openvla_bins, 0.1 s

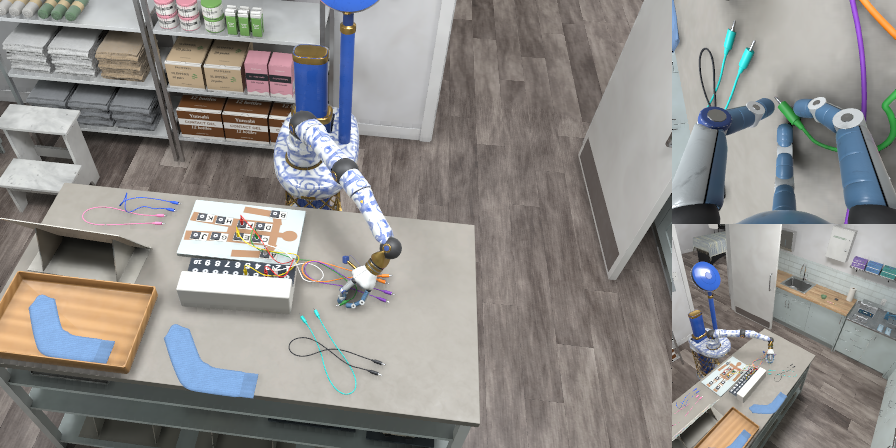R 29 264 2103, -61 73 31, 61 18 77, 24, tips 0 -20 146, 16 11 147, -17 11 147. Base. Camera 1796, 1 -65 -76

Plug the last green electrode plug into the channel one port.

128 129 130 128 128 128 29 128 130 128 126 126 128 130 126 128 128 128 128
